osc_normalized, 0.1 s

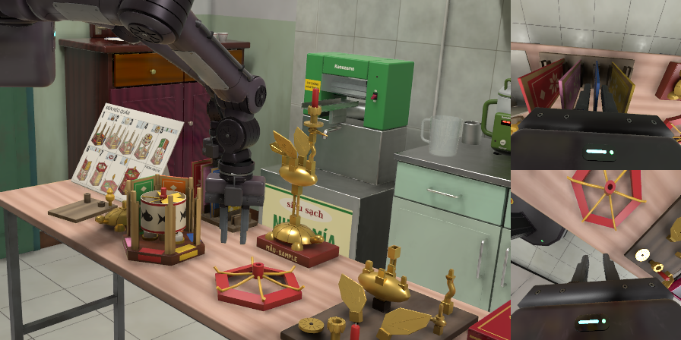R 460 -280 931, 0 0 -100, 93 -37 0, 26. L 582 282 871, 2 -4 -100, 45 -89 4, 20. Base. Camera 129 -1418 1392, 30 92 -26, 95 -30 4

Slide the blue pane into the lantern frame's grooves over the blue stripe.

[0.000, 0.000, 0.000, 0.000, 0.000, 0.000, 0.53, -0.003, -0.001, 0.003, -0.001, 0.004, 0.000, 1.00, 0.000, 0.000, 0.000]
